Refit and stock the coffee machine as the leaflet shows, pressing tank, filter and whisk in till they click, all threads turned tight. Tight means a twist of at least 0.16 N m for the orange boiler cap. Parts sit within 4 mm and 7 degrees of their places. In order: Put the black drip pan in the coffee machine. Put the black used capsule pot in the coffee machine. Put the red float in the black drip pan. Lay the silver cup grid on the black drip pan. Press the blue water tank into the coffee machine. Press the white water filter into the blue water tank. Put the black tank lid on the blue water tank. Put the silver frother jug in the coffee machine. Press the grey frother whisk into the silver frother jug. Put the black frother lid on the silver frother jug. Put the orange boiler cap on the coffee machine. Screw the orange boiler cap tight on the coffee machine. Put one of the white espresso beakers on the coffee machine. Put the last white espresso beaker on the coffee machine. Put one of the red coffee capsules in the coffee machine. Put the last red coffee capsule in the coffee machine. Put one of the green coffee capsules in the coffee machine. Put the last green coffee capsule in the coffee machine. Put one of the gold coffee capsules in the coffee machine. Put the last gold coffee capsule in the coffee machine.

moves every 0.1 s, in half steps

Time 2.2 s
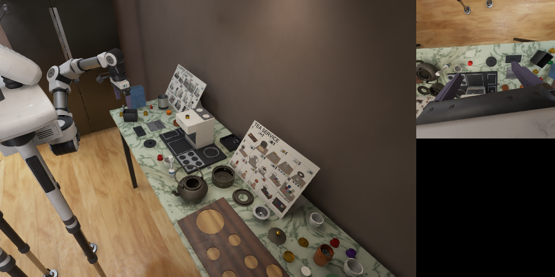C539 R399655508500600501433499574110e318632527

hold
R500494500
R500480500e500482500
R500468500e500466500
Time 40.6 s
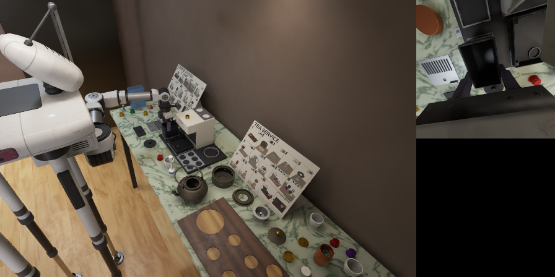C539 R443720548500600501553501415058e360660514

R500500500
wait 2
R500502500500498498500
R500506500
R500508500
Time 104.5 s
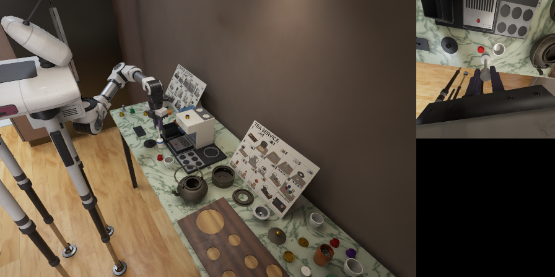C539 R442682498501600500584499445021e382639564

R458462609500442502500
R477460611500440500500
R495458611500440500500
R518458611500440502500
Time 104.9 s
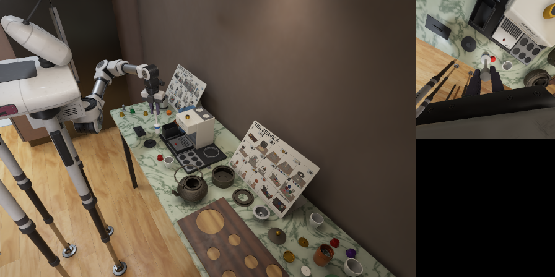C539 R436675518502600500598498480021e360637567

R535460607500440502500
R554462601500442500500e514476489
R570464595500446500500
R582466589502452500500
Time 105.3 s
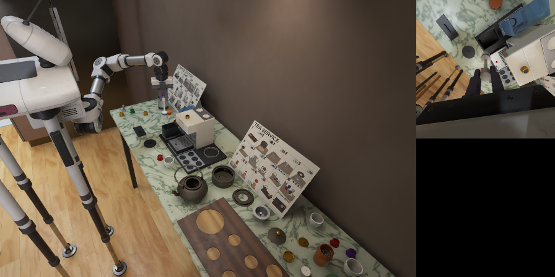C539 R446665542501600499596500527021e362632564

R589468583502458500500
R593472578502466500500
R593478578502474500500
R583488570502484500500
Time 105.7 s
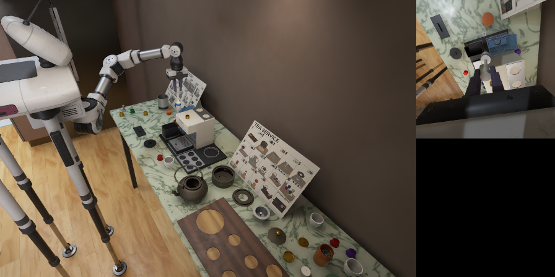C539 R465659559500600499586500551021e379628560

R570502559502490500500
R550516540
R532524524
R515522511
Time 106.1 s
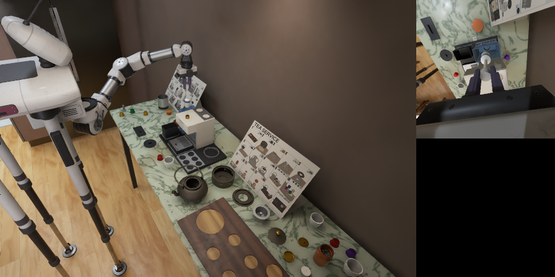C539 R475661568500600499584500555021e390630558

R507516503
hold
R500504500
hold
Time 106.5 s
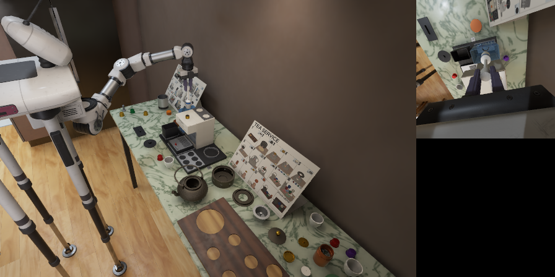C539 R476663569501600500584500555021e390631558

hold
hold
R500516498502500500500
R499534496
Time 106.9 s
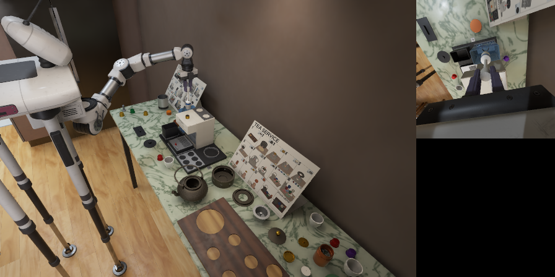C539 R476665568501600501584499555021e390631559

R499556496502500500500
R499572496502500500500e488534521
R500582498
R500586498
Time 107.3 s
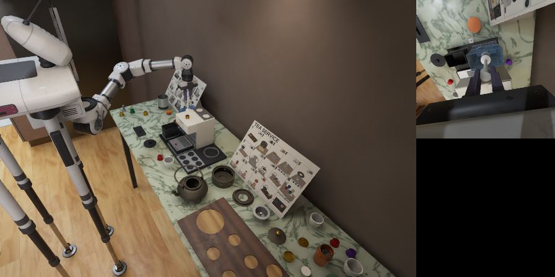C539 R476681568501600502584498555021e387638562

R498584498
R500578500
R500560500
R500544500
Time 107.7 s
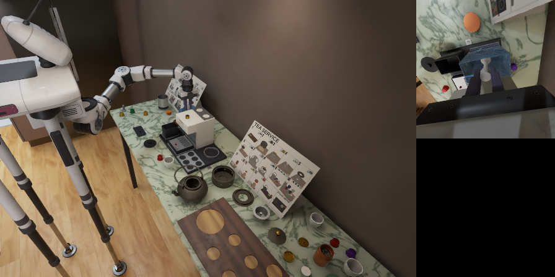C539 R476696568501600502584498555021e386645565

R500526500
R500514498
R500506500
hold
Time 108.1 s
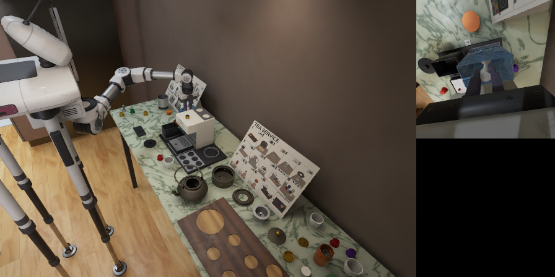C539 R476699568501600502584498555021e386646566

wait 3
R500502500
R500506502500500502500
R501508504
R500510502
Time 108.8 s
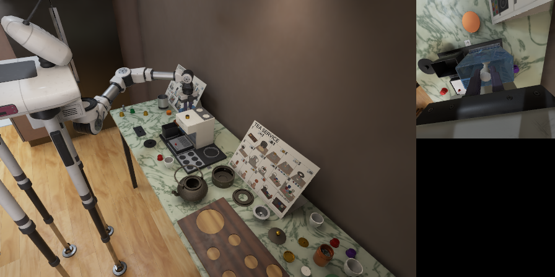C539 R476700568500600502584499555021e386647566

R500512500
R500512500
R500512500
R500510500
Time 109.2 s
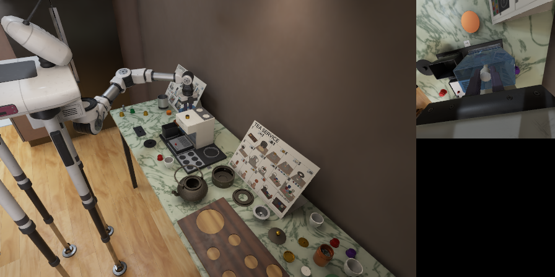C539 R476703568500600502584499555021e386648566

R500510500
R500510500
R500512500
R500514500
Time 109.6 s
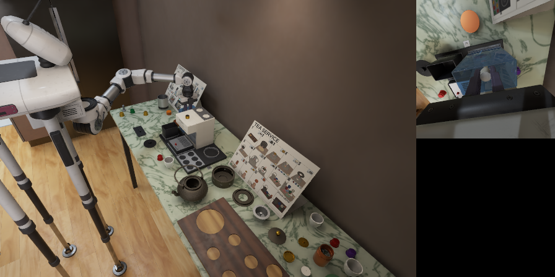C539 R476704568500600502584499555021e386649567

R500518500
R500524500
R500528500
R502502502
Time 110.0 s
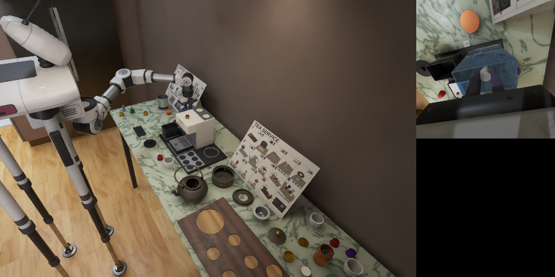C539 R476704568501600502584498555021e386649567

R500502502
R500502500
hold
hold
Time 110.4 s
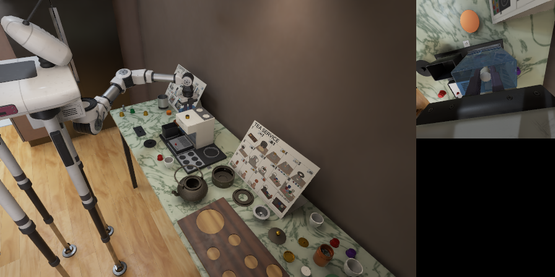C539 R476704568500600502584499555021e386649566

hold
R500498500
R500496500
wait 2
R500496500500500500510
R500496500500500500509
hold
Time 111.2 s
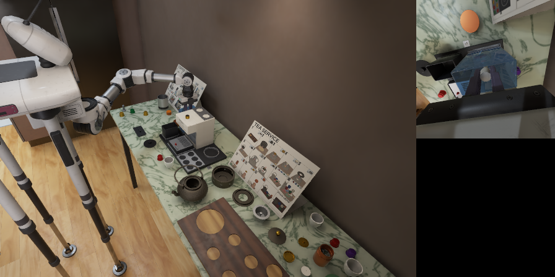C539 R476704568500600502584499555028e386649566

hold
hold
R500500500
hold
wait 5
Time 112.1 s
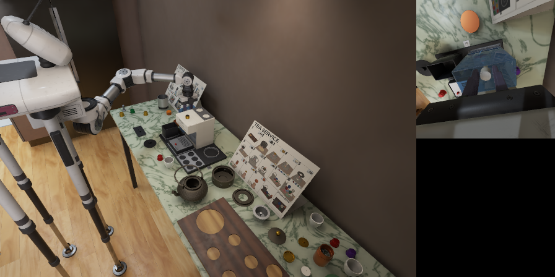C539 R476703568500600502584499555030e386648566

R500484500498502500500
R500466500
R498448500
R494440499500502500500
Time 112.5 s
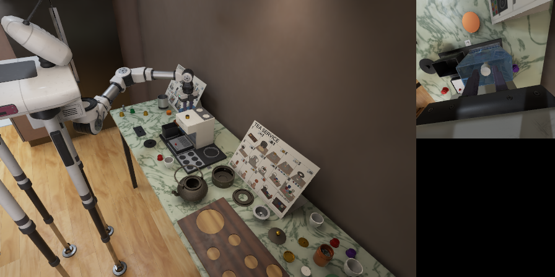C539 R476697568500600501584500554030e386646566

R477448499
R454466498
R425486496
R403500494
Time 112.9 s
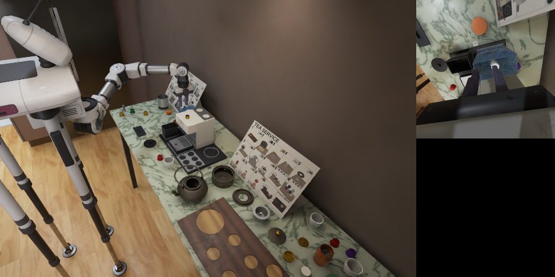C539 R467689568500600501585499553030e377641566

R388512493
R381520491498500500500e379510508
R379526489
R379528491498502500500
